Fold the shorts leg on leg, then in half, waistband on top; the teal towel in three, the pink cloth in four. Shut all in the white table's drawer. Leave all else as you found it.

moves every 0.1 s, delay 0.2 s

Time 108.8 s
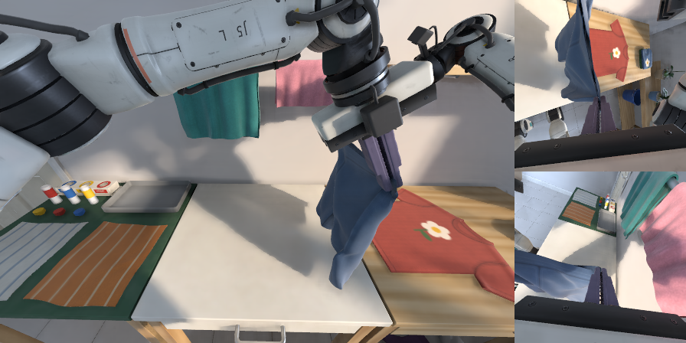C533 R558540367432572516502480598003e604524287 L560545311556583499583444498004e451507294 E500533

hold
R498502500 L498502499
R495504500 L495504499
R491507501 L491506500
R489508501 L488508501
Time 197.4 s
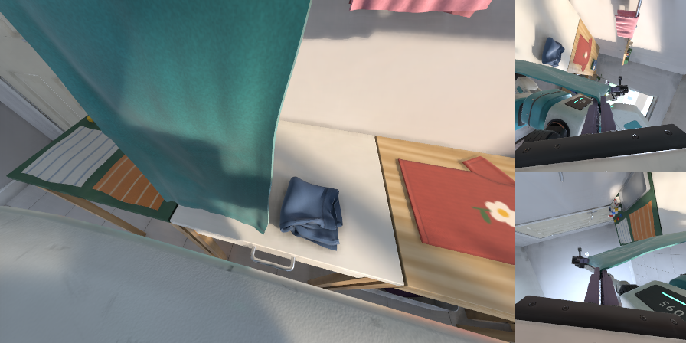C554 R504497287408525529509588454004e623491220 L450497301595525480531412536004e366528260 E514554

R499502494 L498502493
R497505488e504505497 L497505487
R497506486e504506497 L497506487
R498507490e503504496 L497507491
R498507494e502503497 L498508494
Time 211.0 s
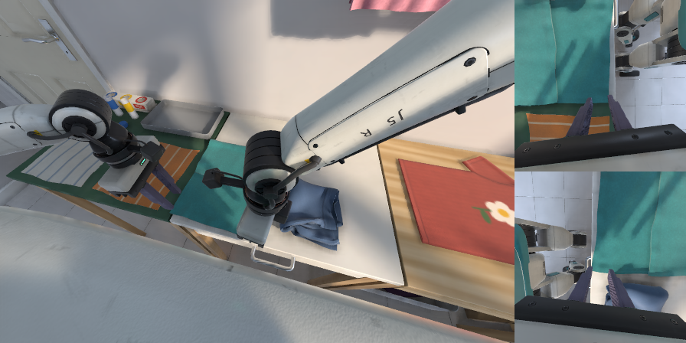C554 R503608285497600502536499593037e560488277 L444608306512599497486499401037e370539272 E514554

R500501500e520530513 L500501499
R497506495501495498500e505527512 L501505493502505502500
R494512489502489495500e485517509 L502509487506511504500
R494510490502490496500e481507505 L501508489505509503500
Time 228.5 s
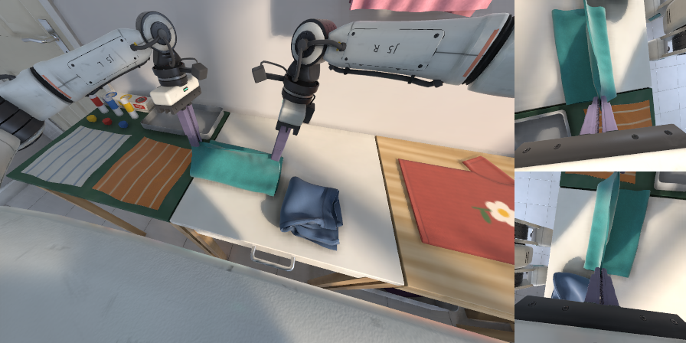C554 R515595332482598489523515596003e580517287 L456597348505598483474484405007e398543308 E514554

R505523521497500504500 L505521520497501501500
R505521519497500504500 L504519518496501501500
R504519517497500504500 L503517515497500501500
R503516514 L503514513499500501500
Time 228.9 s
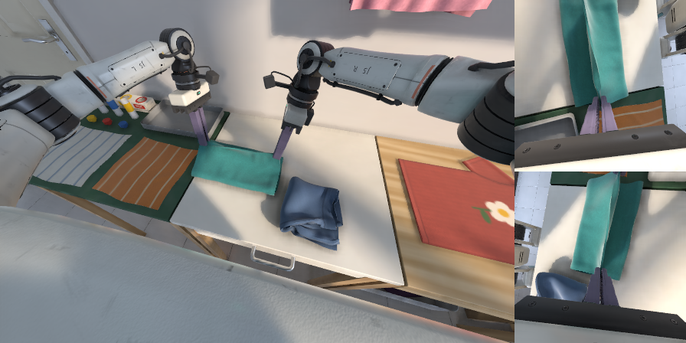C554 R518605342476596483520522595003e574528290 L458606357504597476473478406007e408546313 E514554

R503513511500500501500 L503512511
R503511511 L503511510
R503510509 L502510508
R501506505
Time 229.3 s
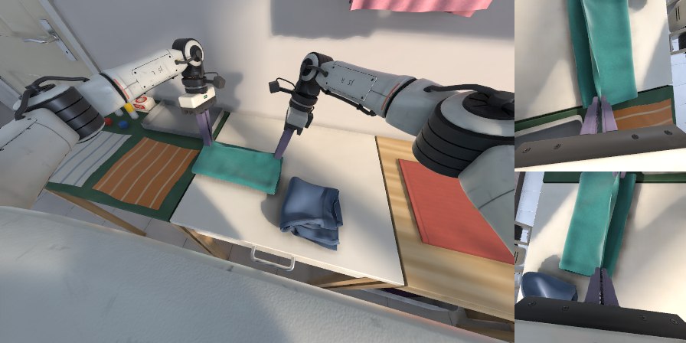C554 R519612348473594481519524595003e566536291 L459612363503596473473475407006e417547317 E514554

L500501501
hold
hold
R500503500501500500500 L500503501
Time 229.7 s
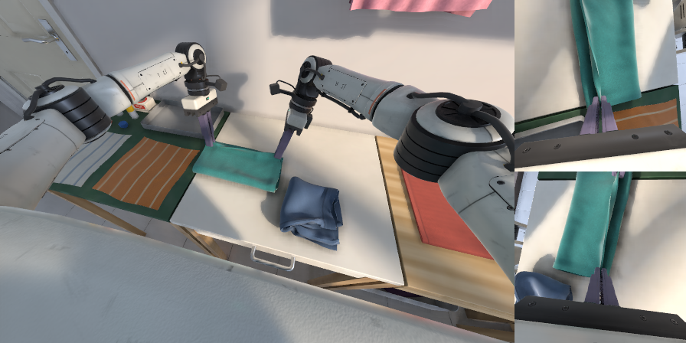C554 R519614349473595481519524595003e561539291 L460614364503596474473475407006e420548317 E514554

R500506500503500500500 L500506501
R501506501504501500500 L501507501
R501504502503501501510 L501505501500500500505
R501502502503501501508 L500502502
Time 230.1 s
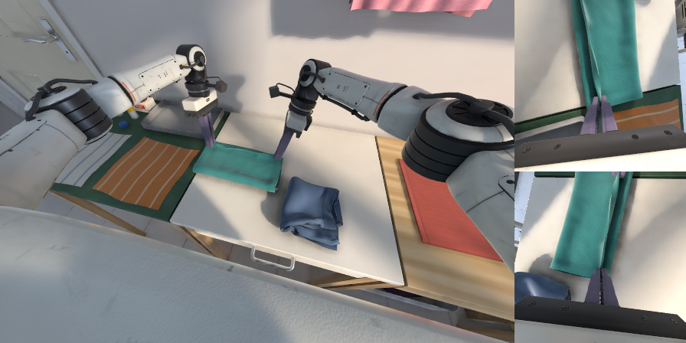C554 R519615349473595484519522596003e564539291 L460615364503596474473476407006e420548317 E514554

R501501503504501501519 L500500503500500500516
R502500504505501501500 L501499505
R501499505505501501523 L502499506500500500527
R501499506504501501500 L502499506
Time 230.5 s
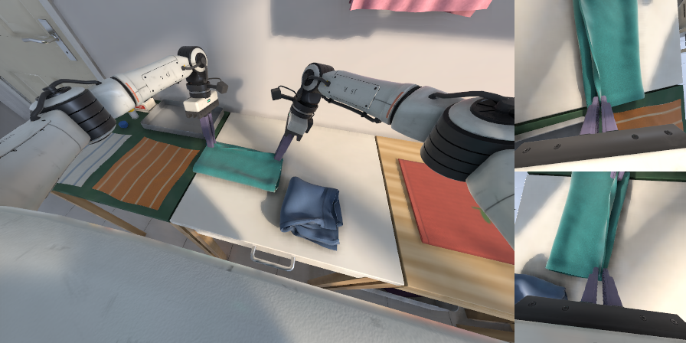C554 R520616351472595490521517596011e570538291 L460616365503596474473476407006e421549317 E514554

R501498506504501501513 L501498506500500500503
R502496507505502501500 L501496507
R502493507507502501503 L502493507500500500503
R502488506507502501500 L502488507
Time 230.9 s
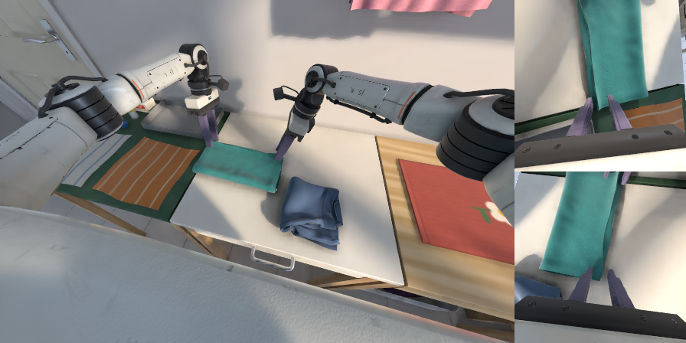C554 R520616353471596498523509597036e574537290 L461615368503596473473475407037e425548318 E514554

R503484506507502502503 L503483508501500500503
R503480507507502502500e515483495 L502479509
R503479507506502502500 L502479508
R501487505 L502487505
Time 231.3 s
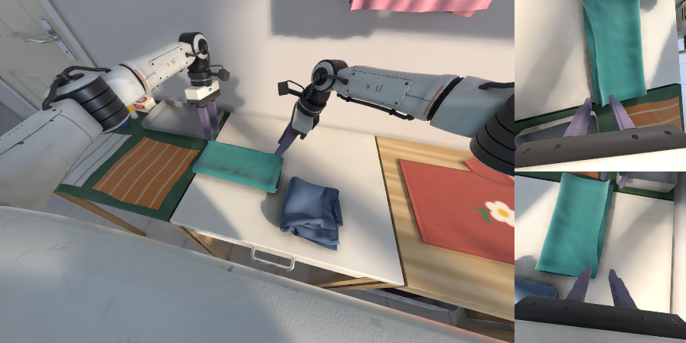C554 R522611356469595508525500597042e581533288 L462611371503596474473476407042e429545320 E514554

R500496502501500500500
L500500500
hold
R503499499500501501500 L501498500500500499500
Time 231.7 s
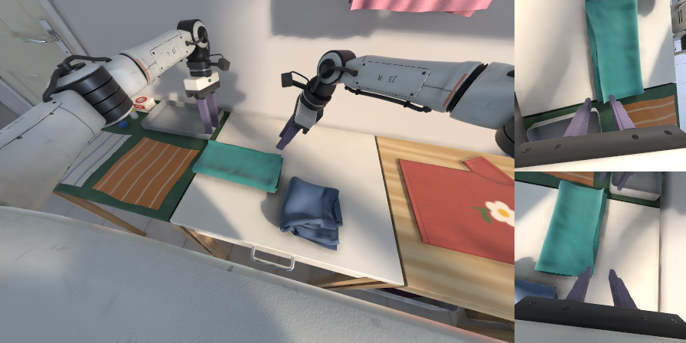C554 R522605358468594514527495596042e584528287 L462605373503597474473476407042e433541321 E514554

R514491496502503504500 L510489499501497495500
R525481492505504507503 L519478497502495490503
R529476490506505508500 L523472495503494488500
R529476490506505508500 L523472495502494488500
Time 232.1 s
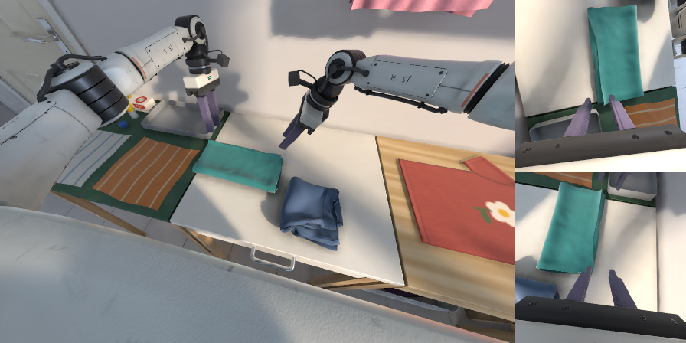C554 R525604357466593515529495596042e589527285 L464603373507596475474477406042e431541320 E514554

R529477491506505508500 L523473496502494488500
R529476492506505509500 L524474497502493487500
R529476492505505509500 L523474496502493487500
R528476493505505508503 L522474496502494487500
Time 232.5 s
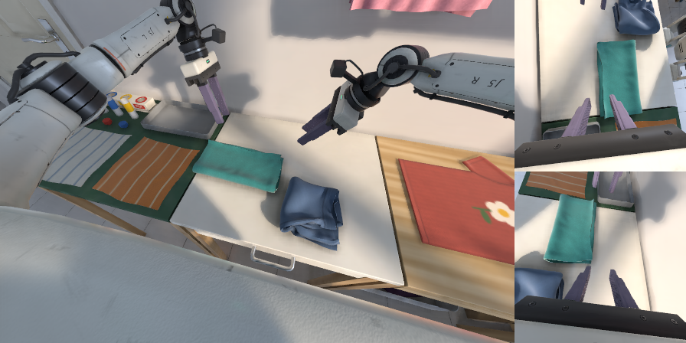C554 R539592353456585529538488592045e608524273 L475589371528594481480486403045e423540319 E514554

R528477493505505508500 L523474497503494488500
R528477494506505508500 L523474497503494488503
R528477494506505508500 L523474496502494487500
R527476494505505509500 L522474497502494487505
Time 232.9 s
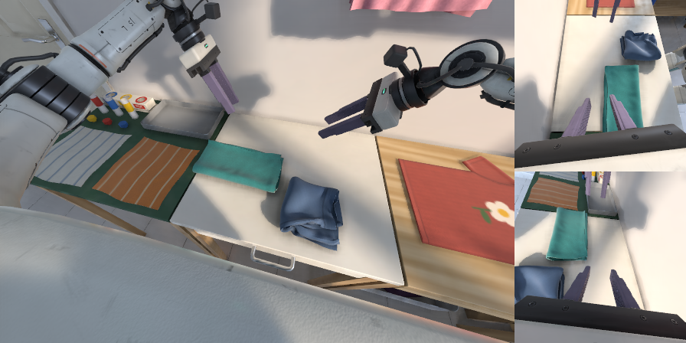C554 R552581349449576540547486587048e622525259 L486578369547588489488494401045e416541317 E514554

R527476494505505509500 L521475497502494488500
R527476495506505508503e513504471 L522475497503494488500
R527476495506505508500e511501471 L522475497503494487500
R526476495506505508504e509502473 L522475497503494487500
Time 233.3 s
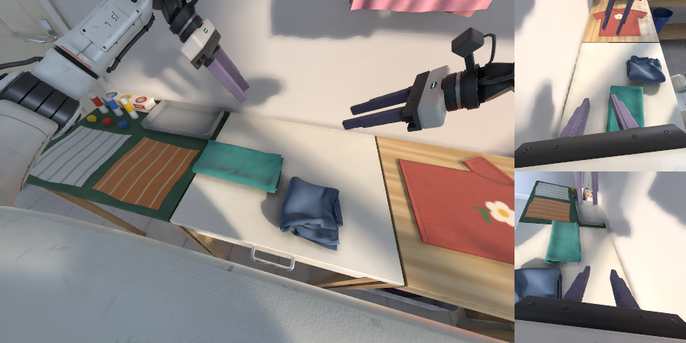C554 R564571347443565551556485581048e630528244 L495566368563578497496499400050e412542315 E514554

R526476496506505508500e508505473 L522476497502494487500
R525476496506506509500e506506477 L521476498502494487503
R525476496506506509500 L521476498503494488500
R525475497506505508500 L521477498503494488500
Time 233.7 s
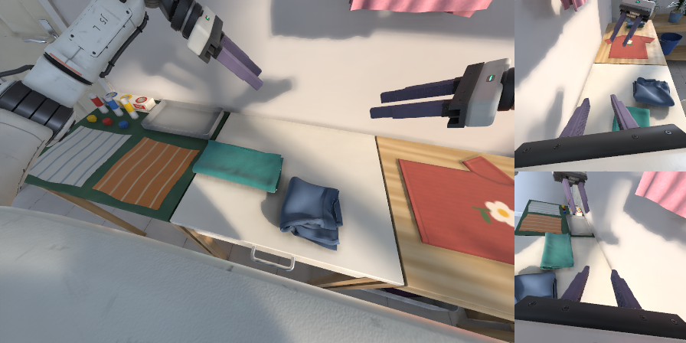C554 R576560345441552561564485575052e634529232 L505556367576564506506502400050e408545313 E514554

R526475498506505508500 L522477500503494487500
R525476499506505508503 L521477501502494487503
R525476500506505508500 L521477500502494488500
R526475500506505508500 L521477500503494488500
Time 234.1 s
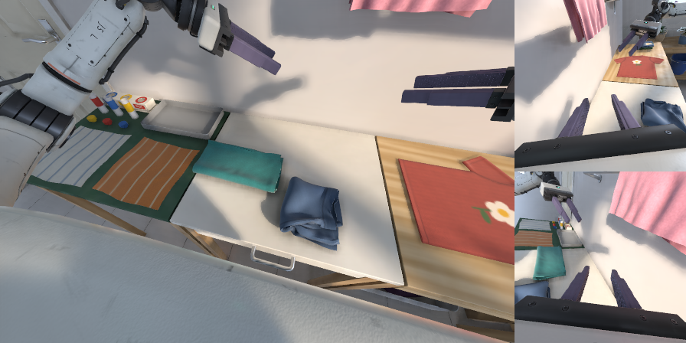C554 R587549343440539570572487568052e636531223 L514545366586549516516505401054e407547312 E514554

R526475500506505509500 L521477500503494487500
R525476501506506509504 L521477501503494487500
R524476502506506508500 L521478502503494488500
R524475502506505508500 L520479502503493488503
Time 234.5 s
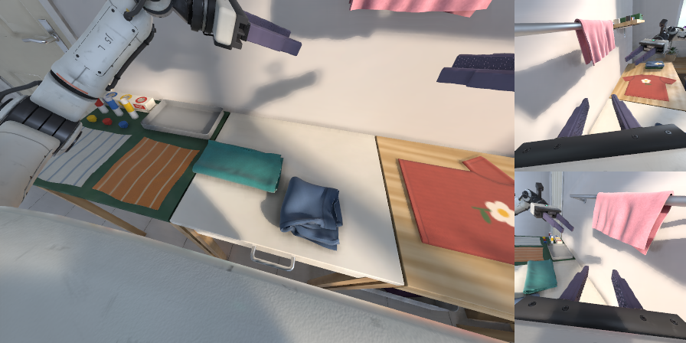C554 R598538343442525578578491561056e636533217 L523535366591532526526504404054e407550312 E514554

R525475502506505508500 L520479501503493488500
R524476502506506508500 L520479501503494487500
R523475503506506509500 L519479502503494487500
R522477503506505508500 L518481502502494489500
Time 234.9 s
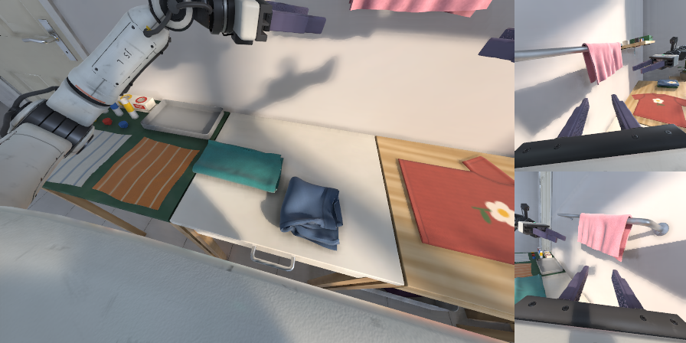C554 R609527344447511584584496554056e636533214 L532525367592514536536503407054e411552313 E514554

R514487501504503505500 L511488501501497493500
R505495500 L504496500501499497500
hold
hold
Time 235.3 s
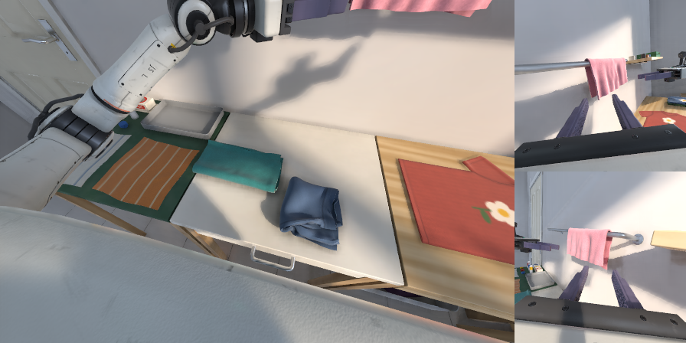C554 R616520345451500587587500549056e636534213 L539519368591500542542500409057e417556314 E514554

hold
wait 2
E492492
E469469
E440440
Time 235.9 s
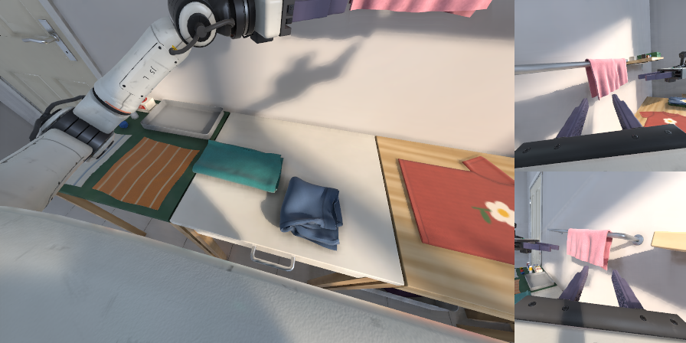C554 R616520345451500587587500549056e636534213 L538519368591500542542500409057e417557314 E514554

E420420
E421421
E444444
hold
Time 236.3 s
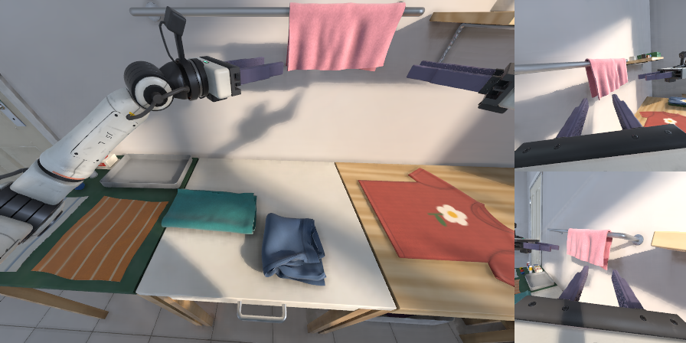C543 R592523363435500576576500565056e638537238 L511523370580500559559500420057e403560293 E503543

hold
hold
hold
hold
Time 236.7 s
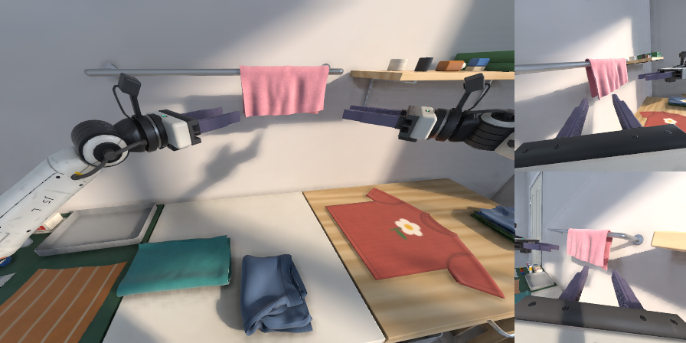C532 R565527376422500562562500578056e634541262 L484526367567500574574500433057e393564271 E492532

hold
R491498505500500500504 L508501504500500500503
R482497509500500500506 L517503509500500500504
R480497510 L520504511
R482497510500500499505 L518503511500500500507
R483497509 L516501510
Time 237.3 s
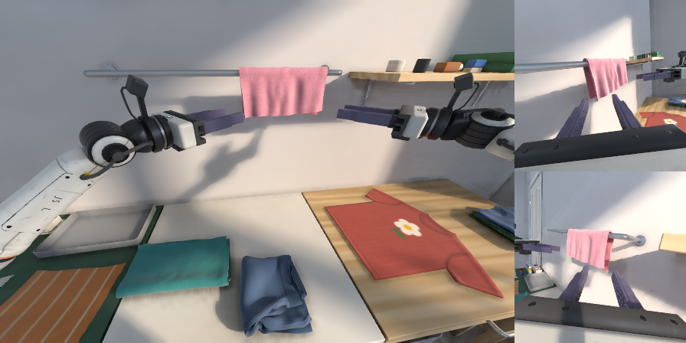C531 R560526378421500562562500579059e633541265 L488527369567500574574500433057e396565273 E491532

R484499509 L514501510
R487500508e494496509 L512501509
R488499508 L511500509
R488499507 L510499509
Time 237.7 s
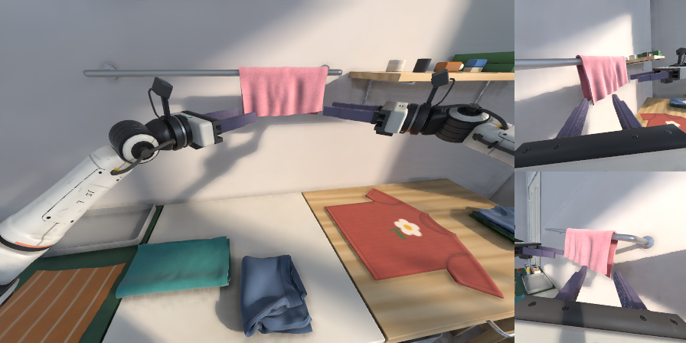C531 R553525382421501562562500579064e630541271 L495528374568500574574500432057e403565278 E491532

R488501507 L509501509
R490500508 L509501509
R491500507 L508500508
R492500507 L507500508
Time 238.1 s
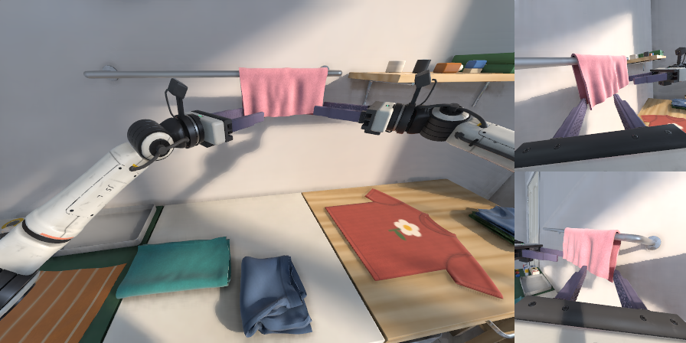C531 R548526385421501562562500579064e627540275 L500529378568500574574500432064e407565281 E491532

R493500506 L505500508
hold
R499500501 L500499502
hold
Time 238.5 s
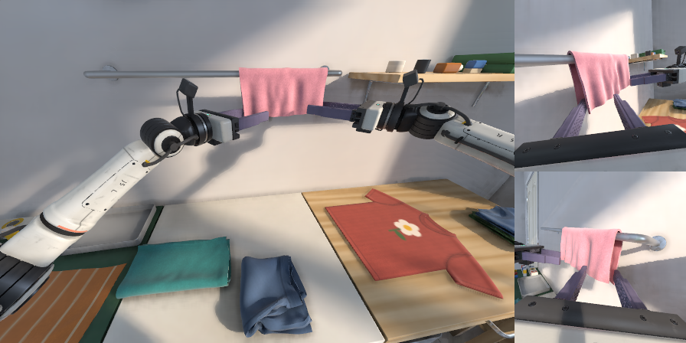C531 R544526388421501562562500579064e625540279 L503529381568500574574500432064e411564283 E491532

L500500500
hold
hold
hold
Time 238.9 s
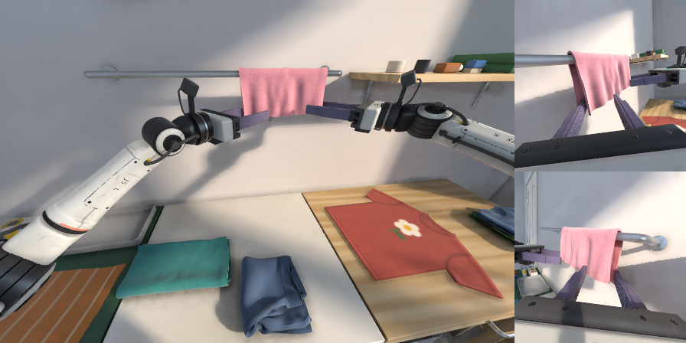C531 R544526389421501562562500579064e625540279 L503529382567500574574500433064e411563283 E491532

hold
hold
R501500500500500500490 L499500500500500500489
R501500502 L498500501
R502500504500500500479 L497500503500500500478e497497500
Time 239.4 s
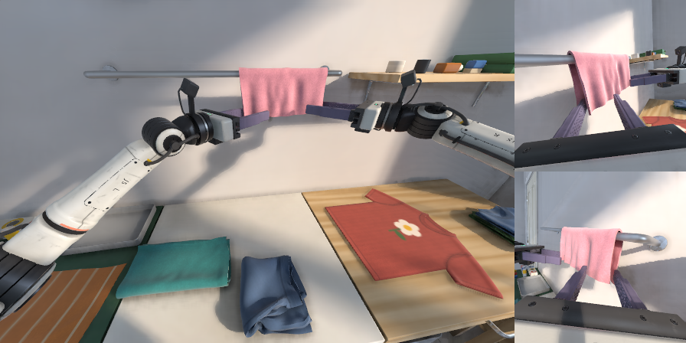C531 R544526389421501562562500579064e625540279 L503529382567500574574500433064e411563283 E491532

R502500504 L496500504e497495501
R502500503500500500489 L496500504500500500490e497496500
R502500503 L497499503
R502500503500500500490 L497500502500500500489
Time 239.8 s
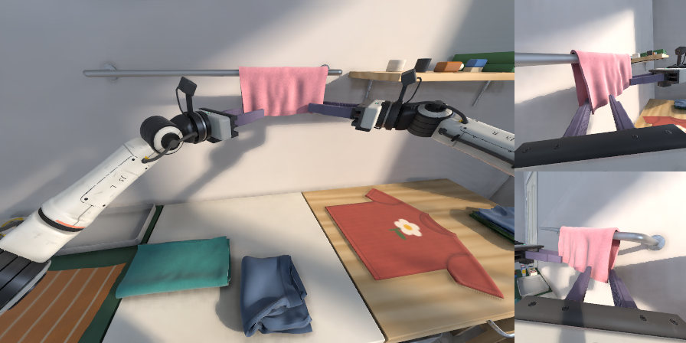C532 R545525390421501562562500579034e624540279 L501528383567500574574500433033e410562283 E491532

R501500503 L497501502
R501500503500500500490 L498500502500500500490
L499500502
R501500501500500500497 L499500501500500500497
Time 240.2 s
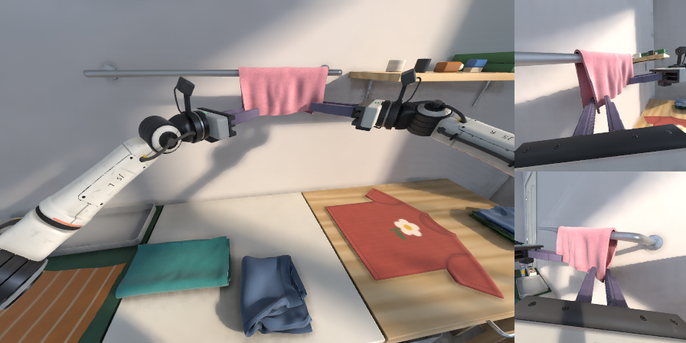C531 R545525391421500562562500579013e624540280 L500528384567500574574500433012e410561283 E491532

hold
R500500500500500500503 L499500500500499500504
R500500500500500500495 L500500501500499500495
hold
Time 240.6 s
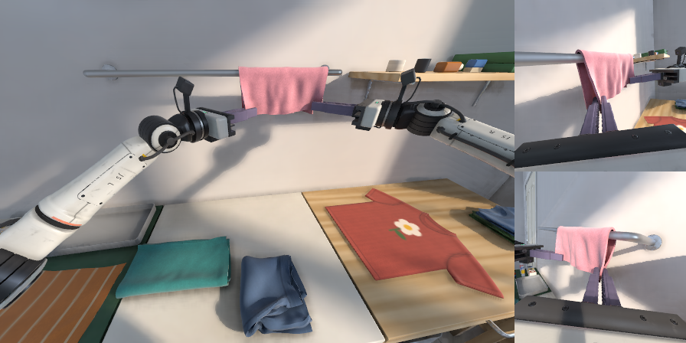C531 R546525392421500562562500579008e623540281 L500528384567500574574500433006e409561283 E491532

R500500501500500500495 L500500500
R500500501500500500495
L499500500
hold
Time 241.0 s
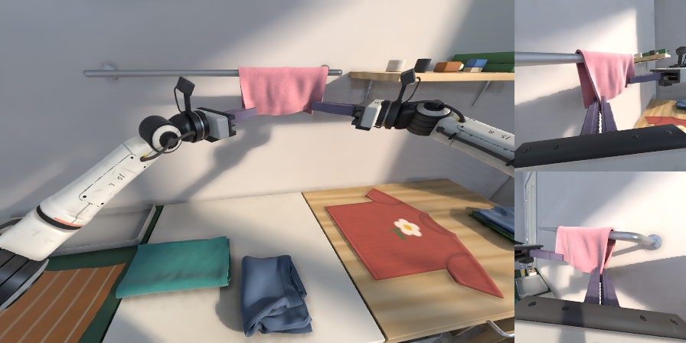C531 R546525392421500562562500579004e623540281 L500528384567500574574500433003e410561284 E491532

hold
hold
hold
hold
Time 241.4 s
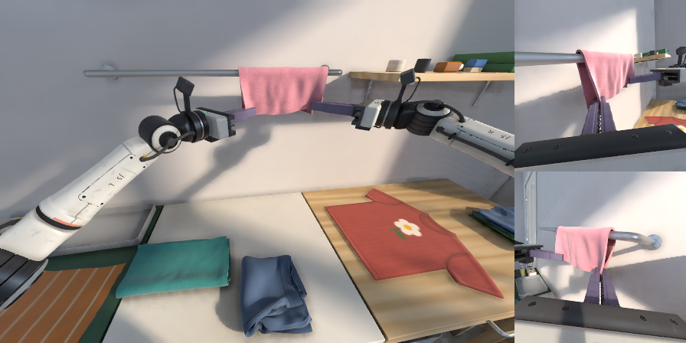C531 R546525392421500562562500579004e623540281 L500528384567500574574500433003e410561283 E491532

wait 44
R502501492499500501500 L501500493498501499500
R503501484497499502500 L501500485497501498500
R503500480496498502500 L502499481497501498500
R503500481496497501500 L502499481497501498500
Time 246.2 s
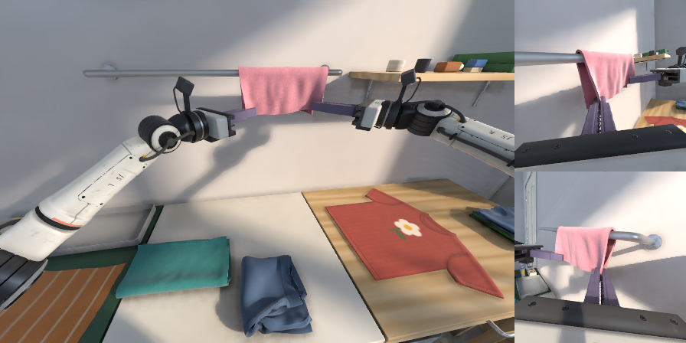C532 R546526391421500562562501579004e624540280 L500528383567500574574499433003e409561283 E491532

R503501482497498501500 L502500482497502497500
R503501482497498502500 L502499482497502497500
R503501481496498502500 L501499482497501498500
R503501481496498501500 L501499482497501498500
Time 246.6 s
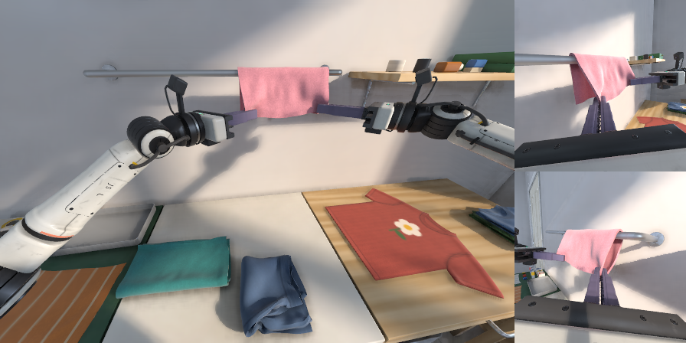C531 R547526383420502559559506580004e628540274 L500528375568501573573493432003e407564281 E491532

R503501482496497501500 L502500482497501497500
R503501482496497502500 L502500482496501497500
R503501482497498502500 L502499483496502498500
R503500481497498502500 L502499482497502498500e493500496
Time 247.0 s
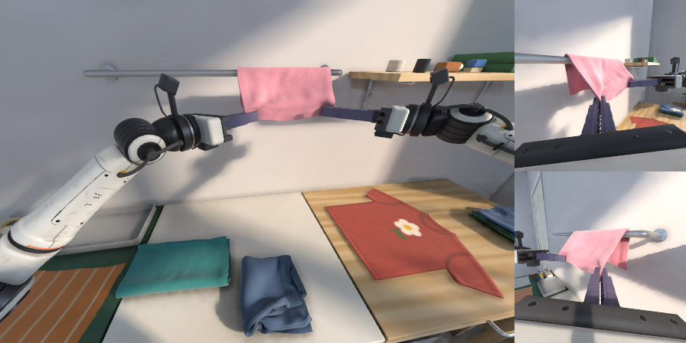C531 R549526374418503557557512581004e631540268 L501527367570502572571487431003e405567279 E491532

R503500481496498502500 L501499482497501497500
R503500483496498501500 L501500483497501498500
R503500490 L501500490
R501500497 L500500497
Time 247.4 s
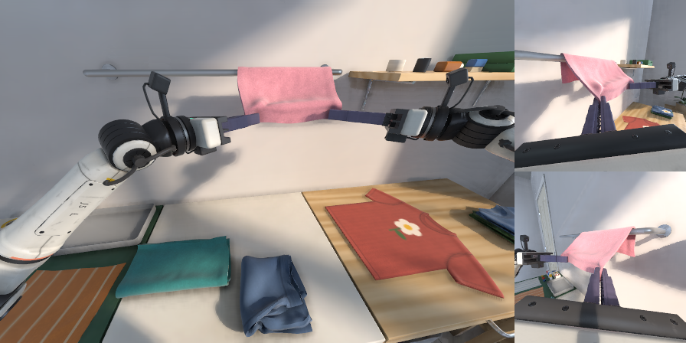C531 R550526366416504554554519582004e634540262 L502527359571503570569481431003e403568277 E491532

L499500500500500499500
hold
R501500500
hold
